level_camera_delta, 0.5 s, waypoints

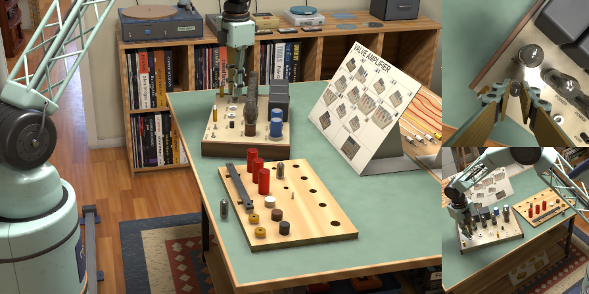R 48 707 1849, 0 100 0, 44 0 -90, 19. Camera 809, 0 45 89, 100 0 0

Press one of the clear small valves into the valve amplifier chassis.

R500497500500500500510
